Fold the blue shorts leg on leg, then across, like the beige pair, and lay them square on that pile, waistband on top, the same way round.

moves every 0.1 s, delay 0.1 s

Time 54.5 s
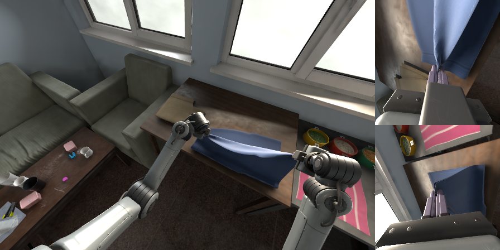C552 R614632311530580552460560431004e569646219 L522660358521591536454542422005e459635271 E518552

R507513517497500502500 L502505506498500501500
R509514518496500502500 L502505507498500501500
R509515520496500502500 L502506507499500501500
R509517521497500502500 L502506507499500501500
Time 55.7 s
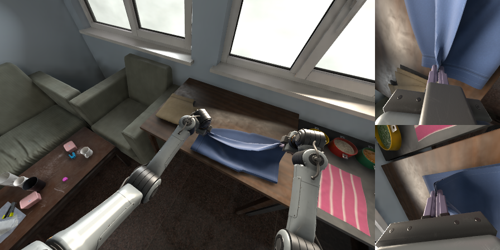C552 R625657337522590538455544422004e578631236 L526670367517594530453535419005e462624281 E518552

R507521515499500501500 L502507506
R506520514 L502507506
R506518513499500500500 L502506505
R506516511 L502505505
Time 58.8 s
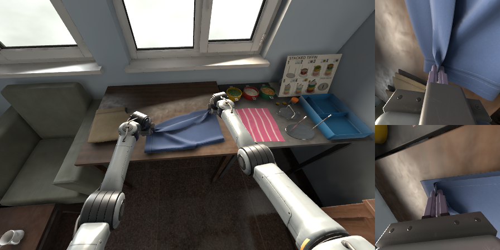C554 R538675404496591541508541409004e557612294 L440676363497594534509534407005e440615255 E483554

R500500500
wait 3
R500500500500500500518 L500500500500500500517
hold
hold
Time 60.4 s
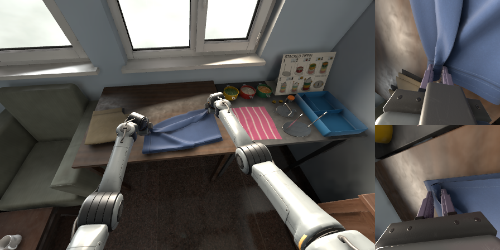C554 R536675408495589546509547412022e556612295 L438675365496592539510539408022e439615255 E482554

R499500511507500501500 L498499511507500501500
R499499511507500501500 L498498511506500500500
R499500510506500500500 L499498511505500500500
R499500510505500500500 L499497510505500501500
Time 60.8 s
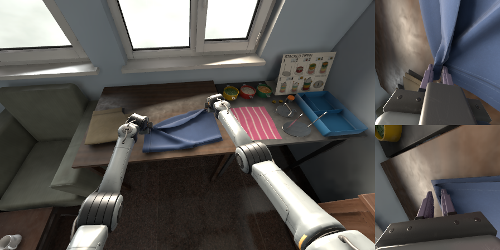C554 R535675413494583555509556417022e556612295 L438675370495588547509548413023e439615255 E482554

R499498509504500501500 L499497508504500501500
R499496507 L499495507503500500500
R498493506501500500500 L501492507503500500500
R498486506 L501487507
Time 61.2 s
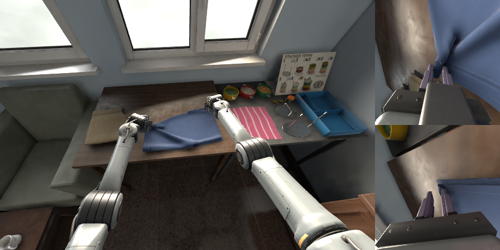C554 R535675416494580560508560421022e555607298 L437673374495585553509553416023e439613256 E482554

R498483504501500500500 L501484506502500500500
R498482503 L501483505
R498483502 L501485502
R498484502 L502485503
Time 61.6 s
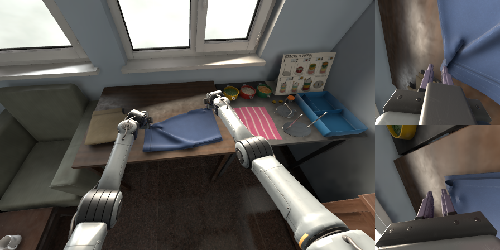C554 R534668418494579561508561421022e555606298 L438667376494583555509555417022e439612257 E482554

R499487501 L501489502
L501494501
R500499500
hold
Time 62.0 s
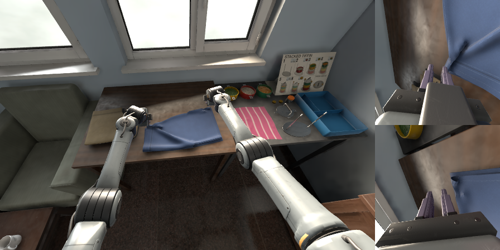C554 R533662419494579561508561421022e556607297 L438662377494583555509555417022e439611257 E482554

hold
R498497498500498499503 L504497498500498499503
R497494497499495497505 L509494496500495497504
R497492496498494496500 L513493495500494496500
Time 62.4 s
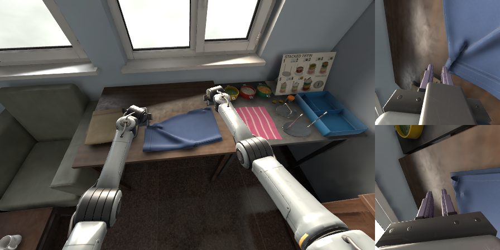C554 R533662419493579561510561422022e556608297 L439662377494583555510555417022e439611257 E482554

R497490497498494496508 L514492495499494496507
R495490497498493496500 L515490495499493496500
R495490496498492496503 L516490494499493495504
R495489495498492495500e499501498 L517490493499492494500
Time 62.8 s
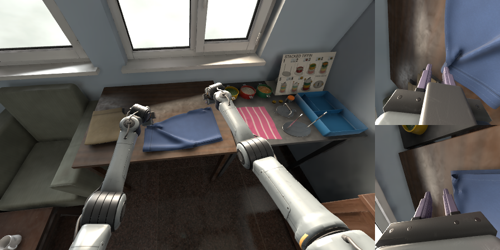C554 R531658417493581558521558421030e556608297 L445658375494584554522554418029e442615255 E482554

R495490494498491495504e498501499 L518490493499492494503
R494490494498491495500e499499502 L519490493499491494500
R495490495497491494504 L519489493499491494504
R494488495497490494500 L521490492499491494500
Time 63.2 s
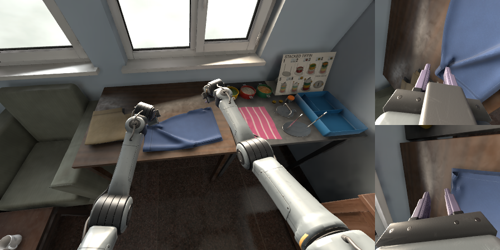C554 R529654414491584554536553423037e556608297 L453653372495585552537550421036e446618254 E482554

R494489494497489494504 L522490492499490494505
R494490493497489494500 L521490491499490493500
R494490494497490494504 L522491491499490493504
R494490494497490494500 L522491492499489493500
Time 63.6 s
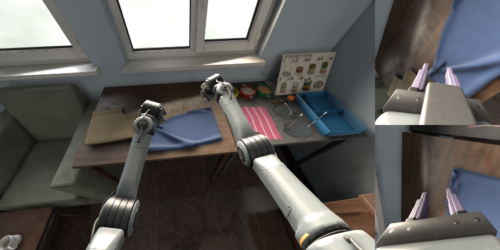C554 R526649412491587549552546428045e556605298 L462649368496586550552544427045e451620253 E482554

R494492493497489494504 L523491492499489493504
R494492493497489494500 L523492491498490493500
R493492493497489493505 L523493491498490493504
R493492494497489493500 L523493491499489493500
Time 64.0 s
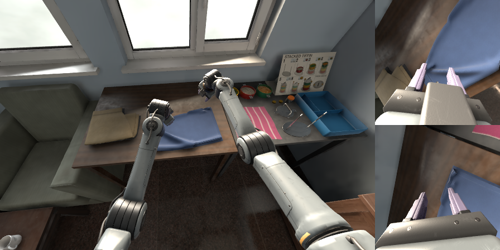C554 R524645409492589544567537436053e555602300 L472645364498588548568537436053e456620252 E482554

R494493494497489494504 L522493491499489493504
R494494493497489494500 L523494492499490493500
R494495494497490494500 L521495493499491494500
R497497496498494496500 L512497495499494496500
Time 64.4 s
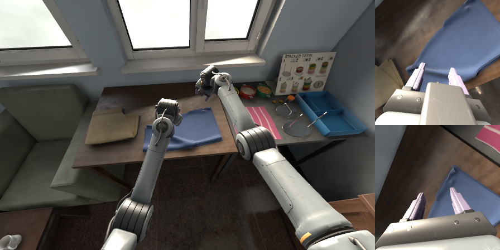C554 R521642406494592539581527448062e554597301 L482642360500588547581528448061e461621251 E482554

Le497500501
hold
L499500500e492498503
Le491496504
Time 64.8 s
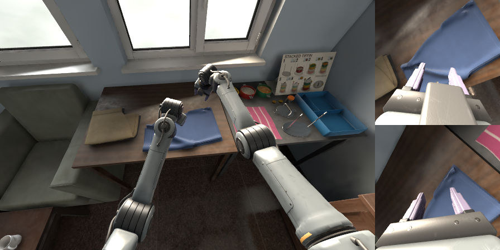C554 R520641405496593537584523452062e553595301 L485641359500589546585524452061e461621251 E482554

Le492495505
Le493493505
Le493491506
Le493490507
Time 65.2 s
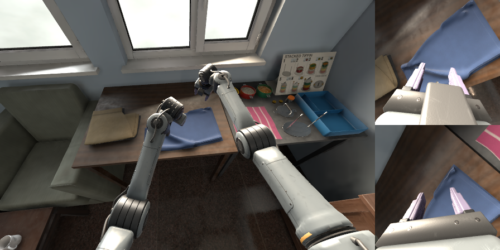C554 R520641405495593537584524451062e553595301 L485641359500589546584524452061e458618253 E482554

Le492489508
Le492486509
Le491484509
Le491482510
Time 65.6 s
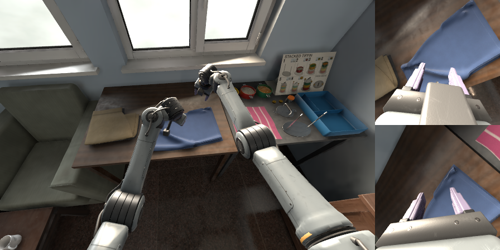C554 R520641405496593537584524451062e553595301 L485641359500589546584524452061e454613257 E482554

Le490481510
Le490479510
Le490477510
R499499499499497499504 L504499498500497498504e495483507
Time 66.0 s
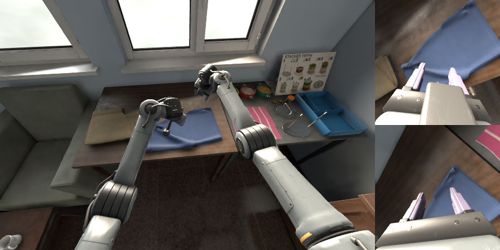C554 R520641405496593537584524451062e553595301 L485641359500589546584524452061e450605261 E482554

R496497496498493496500 L513497495499493496500e505495502
R495496494498491494507 L521496493499491494508
R495497494497490494500 L522497492499491493500
R495498494497490495504 L520498492499491493503
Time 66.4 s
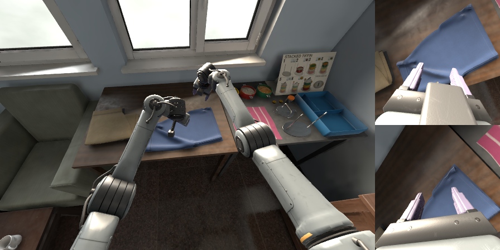C554 R519640404497594535589518458069e552593302 L490640357501589546589520460069e451602262 E482554

R494497495498491495500 L518498493499491494500
R495498495498491495503 L518498493499492495503
R496498495497492495500 L517499493499493495500
R497499496498493495500 L516499494499493495503
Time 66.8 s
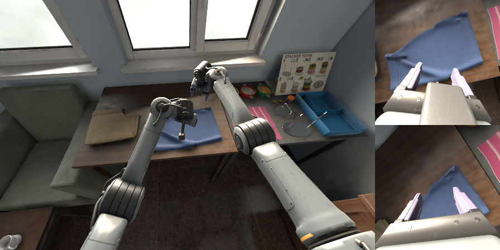C554 R516639401500595531595510471076e550589303 L499639354503589545595510472075e457604261 E482554

R496499496498493496500 L514500495499493495500
R497501496498493496504 L513500495499494496500
R497499497499494497500 L512499496500494496500
R498500498499496498500 L509499497500496497500
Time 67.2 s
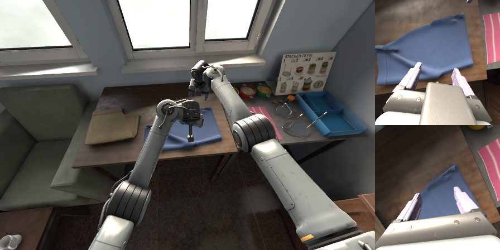C554 R515639400503596528598502482080e548585303 L505639351505590544598503482078e461606260 E482554

R499500498 L504500498
L500500500500500500503
hold
L500500500
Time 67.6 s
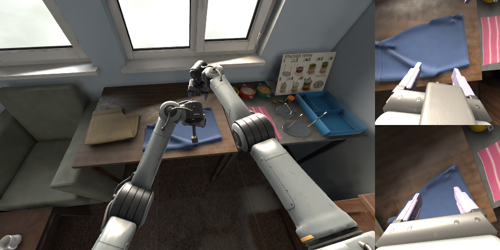C554 R515638399504596528599500485080e547584303 L507639351506590544599500485078e462607259 E482554

hold
L500500500500500500503
hold
hold
B499496504
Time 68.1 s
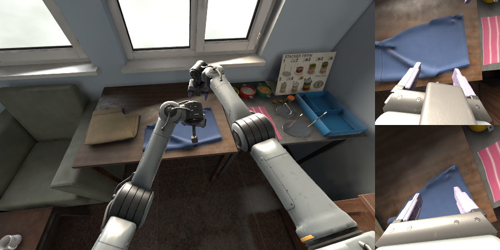C554 R515638399504596528599500485080e547584303 L507639351506590544599500485081e462607259 E482554

B495486517
B490472535
B486458550
B484450559
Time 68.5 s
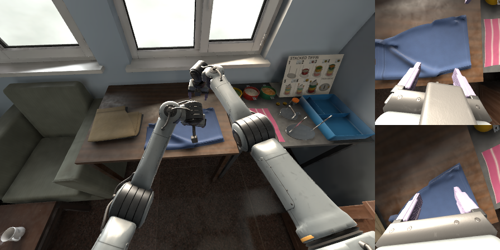C554 R514638399504596528599501485080e547584303 L507639351506590544599501485081e463607259 E482554

R502500501 B484448562
B485452558
B487461547
B491474532
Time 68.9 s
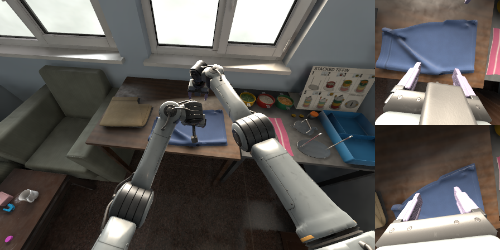C554 R515639399504596528599500485080e547584303 L508639351506590544599500485081e462607259 E482554

R499500500500500500500 B496489514
hold
hold
hold
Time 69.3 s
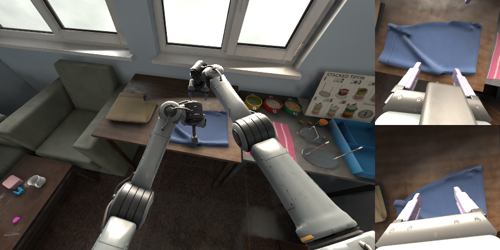C554 R515639399504596528599500485080e547584303 L507639351506590544599500485081e462607259 E482554

hold
hold
L500500500
hold
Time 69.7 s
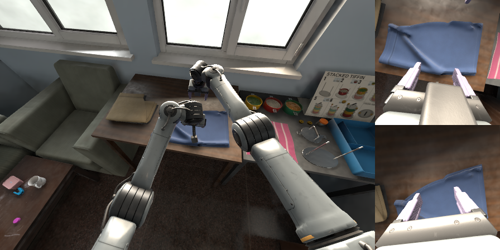C554 R515639399504596528599500485080e547584303 L507639351506590544599500485081e462607259 E482554

hold
hold
R500503500e500503500 L500503500e500503500
R500510500e500510500 L500510500e500510500
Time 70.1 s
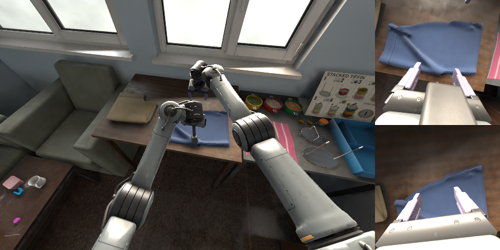C554 R515639399504596528599500485080e547584303 L507639351506590544599500485081e462607259 E482554

R500517500e500517500 L500517500e500517500
R500523499e500521500 L500523500e499521500
R500527500e500523500 L500527500e498523499
R500525500e500522500 L500524500e499522499
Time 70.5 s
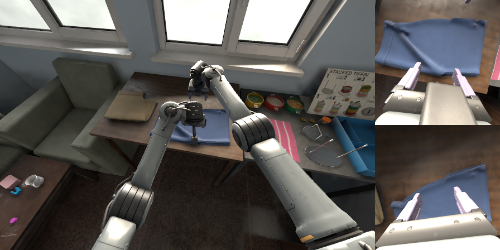C554 R515639399504596528599500485080e547584303 L508640351506590544599500485081e462607259 E482554

R500520500e500520500 L500520500e500520500
R500518501e500519500 L500519500e500520500
R500518500e500519500 L500519500e500520500
R500520500e500520500 L500519500e500520500
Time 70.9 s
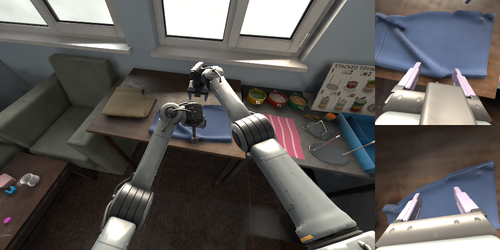C554 R515640399504596528599500485080e547584303 L508641351506590544599500485081e462608259 E482554

R500520500e500520500 L500519500e500520500
R500520500e500520500 L500519500e500520500
R500518500e500519500 L500519500e500519500
R500515500e500518500 L500516500e501517501
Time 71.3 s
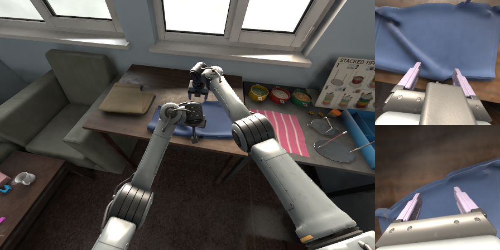C554 R515640399504596528599500485080e547584303 L507641351506590544599500485081e462608259 E482554

R500508500e500513501 L500509500e502512501
L500502500
hold
hold
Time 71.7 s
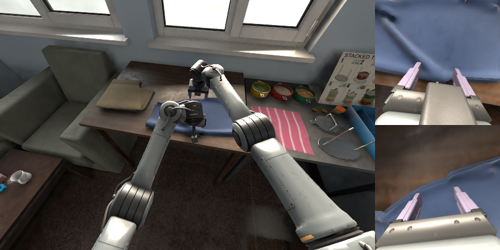C554 R515638399504596528599500485080e547584303 L507639351506590544599500485081e462607259 E482554

hold
hold
R500505500 L500504500
R501508500501500500500 L501507501
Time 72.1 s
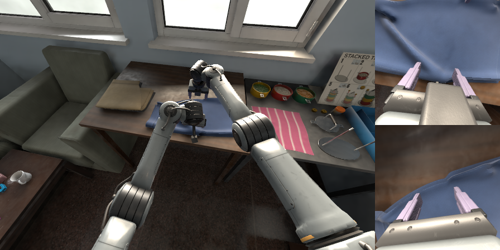C554 R515638399504596528599500485080e547584303 L507639351506590544599500485081e462607259 E482554

R501511499 L501509501
R502512498501500500500 L502510500
R502512499 L502511501
R502513500501500499500 L501511501
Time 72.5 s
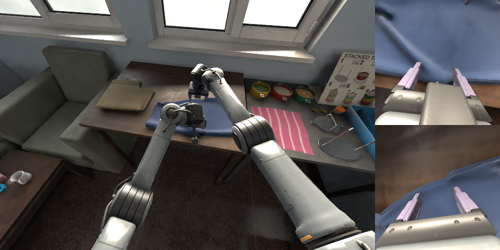C554 R515643399504596529599500485080e548588302 L508643351506590544599500485081e461608259 E482554

R501510500 L501509501499500500500
R501509499501500500500 L501508501
L501504501500500500497
R501502500
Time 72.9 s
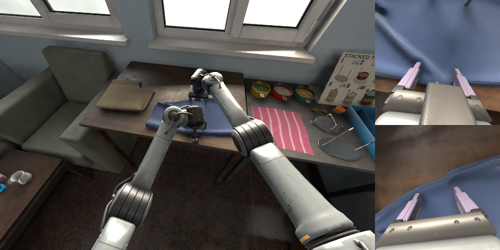C554 R516647398505595530599500485080e549591302 L509647351506590543599500485081e461608259 E482554

hold
L500500500500501500508
hold
hold
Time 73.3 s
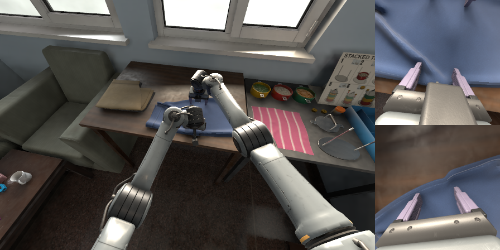C554 R516648398505595530599500485080e549592302 L509647352506590543599500485078e461608258 E482554

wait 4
L500501500
R500502501 L500502501
R500504501 L500503501
R500504501 L500503501
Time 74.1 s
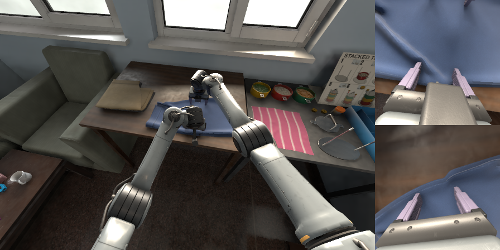C554 R516648399505595530599500485080e549591302 L509647352506590543599500485079e461608259 E482554

R501504501 L500503501
R501504501 L500503501
R501504501 L500502501
hold
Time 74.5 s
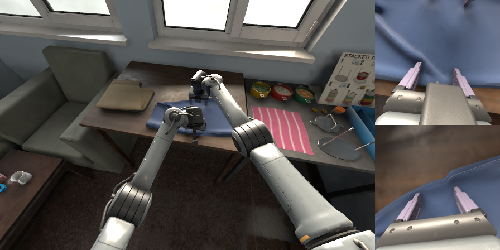C554 R516649399504595530599500485080e548591302 L509648352506590543599500484079e461608259 E482554

L500502500
L500503500
hold
L500503500
hold
L500503500
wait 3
L500504500
R501504500500500500490 L500503500500499500490
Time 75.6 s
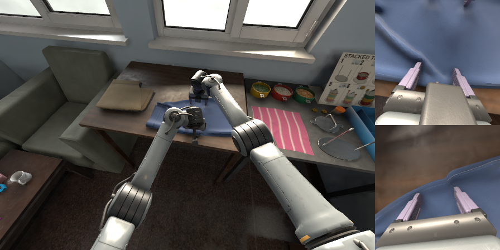C554 R516649399504595530599500485080e548590302 L509648352507590543599500484079e461608259 E482554

R501505500500500500490 L500503500500500500490
R501504499500501500490 L500504500500500500490
R501504499
hold
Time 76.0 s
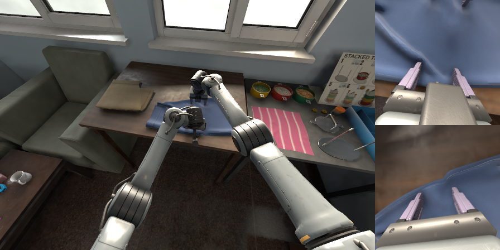C554 R516649399505595530599500485070e548590302 L509649353507590543599500485077e461608259 E482554

R500505499
R500505499500500500490 L500504498500500500492
R500505498500500500490 L500504499
R501505498500500500490 L499504499499500500492
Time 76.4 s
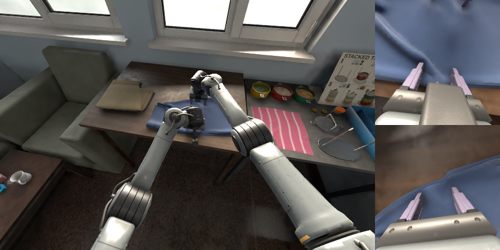C554 R516649400505595530599500485070e548590302 L509649353507590544599500485070e460608258 E482554

hold
R500505498500500500503
R500505498
R501505498500500500493 L500505499500500500490
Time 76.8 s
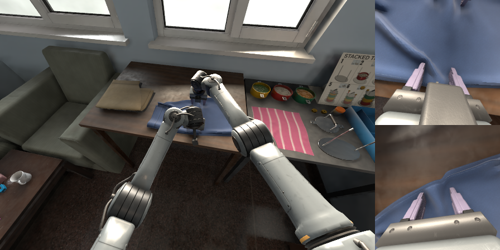C554 R516649399505595531599500485060e548591302 L509649353507590543599500485062e461608259 E482554

L500505499500500500490
R501505498499500500490 L500504498500500500504
R501505498499500500490
R501505498500500500490 L500505498
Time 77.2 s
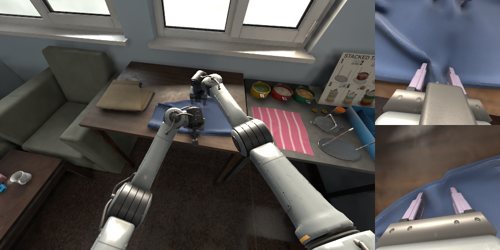C554 R516649400504595530599500485061e548590302 L509649353507590544599500485053e460608258 E482554

hold
R501506498500500500490 L500505498499500500490
R501506498500500500490 L499505498499500500490
R501505498499500500490 L500505498499500500490
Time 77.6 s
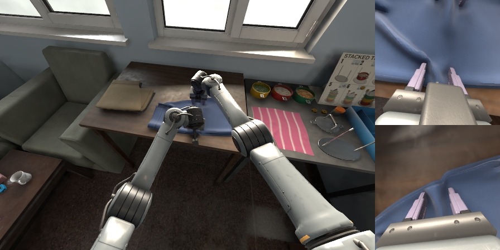C554 R516649400504595531599500485054e548591302 L509649353507590544599500485057e461608258 E482554

hold
hold
L499506498
R500505497500500500504
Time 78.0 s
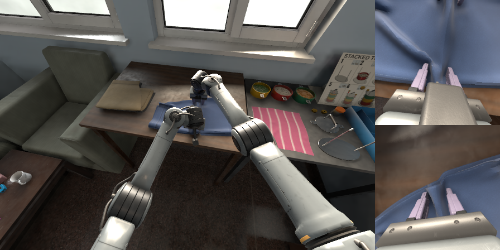C554 R516649400504595530599500485044e548590302 L509649353507590543599500485047e461608259 E482554

R500506497 L500505498
R501506498500500499490 L500505498500500500490
R501506497500500499490 L499505498500500500490
R501506497499500500490 L499505498499500500503
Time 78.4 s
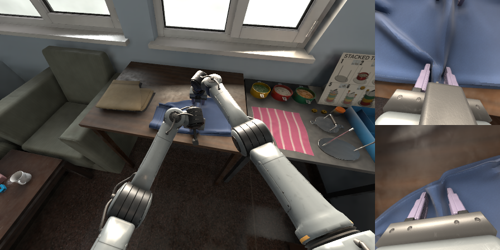C554 R516649400505595531599500485048e548590302 L509649353507590544599500485038e461608258 E482554

hold
R501505497
hold
hold
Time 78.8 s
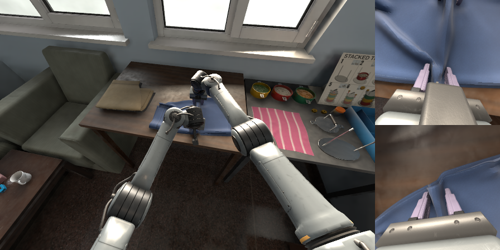C554 R516649400505595531599500485039e548590302 L509649353507590543599500485040e461608259 E482554

hold
R501506497500500500490 L499505498500500500490
R501506498500500500490 L499505498500500500490
R501506497499500500490 L499506498500500500490
hold
